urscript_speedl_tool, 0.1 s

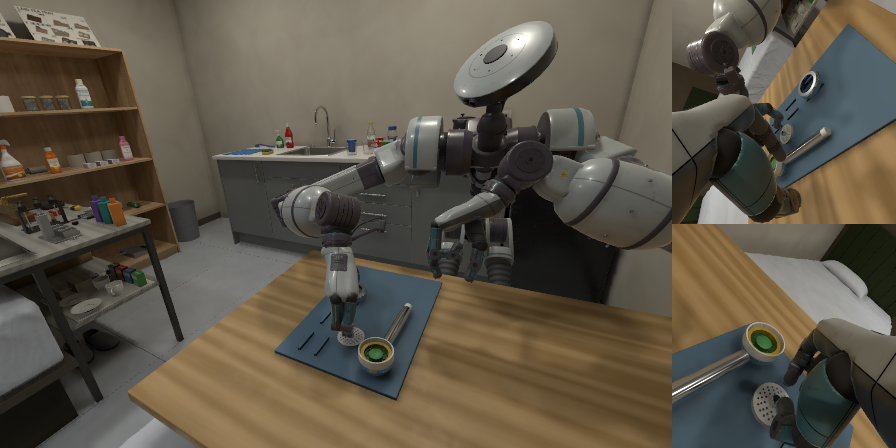R -6 441 533, 0 100 -4, -12 -4 -99, 7, tips 24 39 134, 26 78 136, 9 54 93. L 222 343 566, -16 88 -44, 96 3 -29, 25, tips 21 -27 153, 22 -89 155, 8 -54 93. Camera 485, -3 36 93, 100 7 0

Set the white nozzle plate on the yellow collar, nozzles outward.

speedl(in_tool([-0.003, -0.001, 0.060, 0.00, 0.00, 0.00]), a=5) # right
rq_move(241) # right
set_thumb([0.000, 0.000, 0.000]) # right
set_index([0.000, 0.000, 0.000]) # right
set_middle([0.000, 0.000, 0.000]) # right
speedl(in_tool([0.000, 0.000, 0.000, 0.00, 0.00, 0.00]), a=5) # left
rq_move(202) # left
set_thumb([0.000, 0.000, 0.000]) # left
set_index([0.000, 0.000, 0.000]) # left
set_middle([0.000, 0.000, 0.000]) # left
